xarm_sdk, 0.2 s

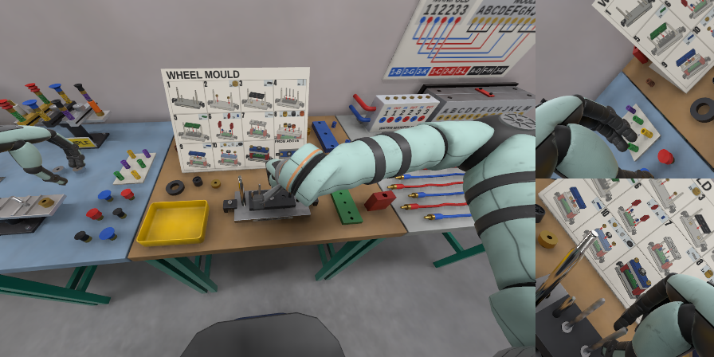R 453 -55 942, 9 3 -100, 98 17 10, 5, tips 12 27 104, 13 52 105, 5 37 61. L 436 332 1053, 0 0 -100, -100 0 0, 30, tips 13 -18 105, 20 -60 105, 6 -61 106. Base. Head -6 39. Camera 179 -8 1303, 64 -8 -77, -10 -99 2
right.set_servo_cartesian([453.1, -54.8, 941.6, 174.4, -0.7, 100.1])
right.set_gripper_position(54)
right.move_thumb(12.4, 26.8, 104.3)
right.move_index(13.0, 52.2, 105.5)
right.move_middle(5.3, 36.7, 61.4)
left.set_servo_cartesian([435.9, 331.8, 1053.5, 180.0, 0.0, -90.0])
left.set_gripper_position(312)
left.move_thumb(12.6, -18.2, 104.6)
left.move_index(20.3, -60.2, 105.1)
left.move_middle(5.9, -60.6, 105.5)
base.move(0.0, 0.0, 0.0)
head.move(-5.8, 38.7)

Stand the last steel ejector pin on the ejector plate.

right.set_servo_cartesian([453.2, -55.0, 957.1, 174.4, -0.7, 100.1])
right.set_gripper_position(55)
right.move_thumb(12.5, 27.3, 104.4)
right.move_index(12.4, 52.0, 105.5)
right.move_middle(5.3, 36.7, 62.2)
left.set_servo_cartesian([435.9, 331.7, 1053.5, 180.0, 0.0, -90.0])
left.set_gripper_position(314)
left.move_thumb(12.8, -17.9, 104.6)
left.move_index(20.3, -59.4, 105.1)
left.move_middle(5.9, -60.3, 105.5)
base.move(-0.1, 0.1, 0.0)
head.move(-5.7, 38.8)
